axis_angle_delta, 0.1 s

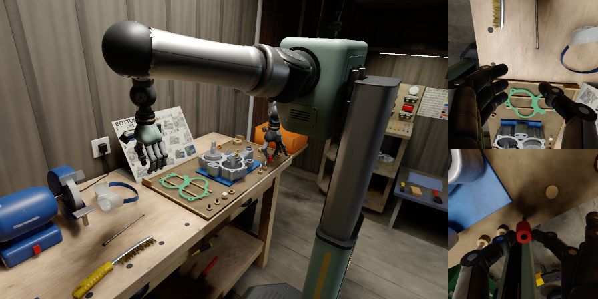R 318 -286 80, -1 0 -100, -42 -91 0, 18, tips 0 -18 145, 23 88 140, 0 18 146, -23 89 140. L 451 370 232, -1 0 -100, 100 -1 -1, 42, tips 0 31 144, 23 -30 146, 0 -29 146, -23 -29 146. Base. Camera -198 833 632, 54 -74 -40, -80 -60 4

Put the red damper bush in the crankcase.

right position: 1.0 2.4 3.5; rotation: 0.01 0.05 1.00 1.0; gripper: 0.3; thumb: 0.0 1.0 -0.4; index: 0.0 -0.3 0.2; middle: 0.0 -1.5 -0.5; ring: 0.0 -0.4 0.2
left position: 0.0 0.0 0.0; gripper: 4.2; thumb: 0.0 0.1 0.0; index: 0.0 0.0 0.0; middle: 0.0 0.0 0.0; ring: 0.0 0.0 0.0
base: 0.0 0.0 0.0
